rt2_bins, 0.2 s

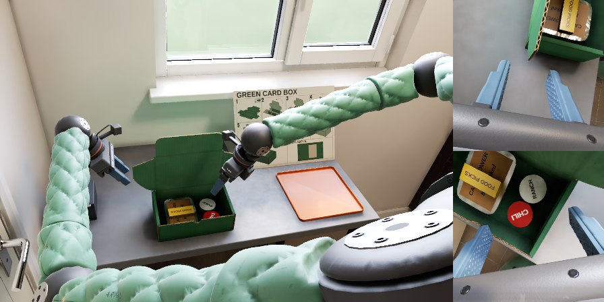R 731 -29 153, 28 23 -93, 42 -90 -10, 91. L 887 229 159, -17 -55 -82, -96 27 2, 44. Base. Camera 60 447 926, 64 -45 -62, -51 -85 9

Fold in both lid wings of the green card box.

0 124 108 133 133 119 156 45 128 128 128 128 128 128 154 128 128 128
